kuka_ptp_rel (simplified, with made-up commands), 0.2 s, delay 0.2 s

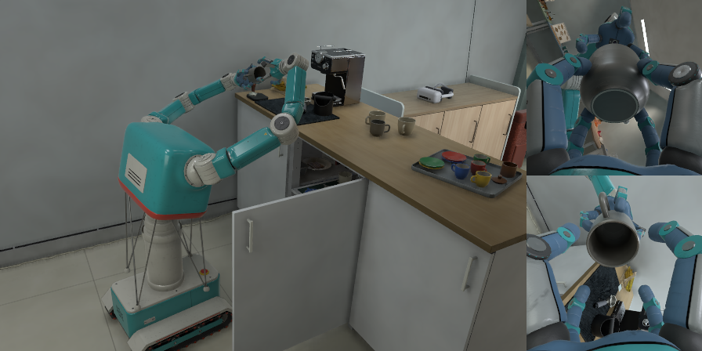R joints 124 56 -51 66 144 -73 30, 503 -58 1165, -1 94 -34, 88 17 45, 88, tips 0 -51 123, 51 0 123, 0 50 123, -51 0 123. L joints 96 59 -43 98 -4 25 -35, 500 32 1130, 1 -94 34, 52 29 80, 60, tips 0 37 123, 37 0 123, 0 -36 123, -37 0 123. Torso joints 153. Base. Camera -683 -1643 1618, 54 72 -43, 81 -59 3

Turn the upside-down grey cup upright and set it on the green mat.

R: PTP_REL {A1 -0.51, A2 -1.64, A3 0.61, A4 1.20, A5 -1.82, A6 1.84, A7 1.21}
R: GRIP(88.1)
L: PTP_REL {A1 0.09, A2 0.07, A3 0.00, A4 0.11, A5 0.00, A6 -0.09, A7 0.06}
L: GRIP(45.3)
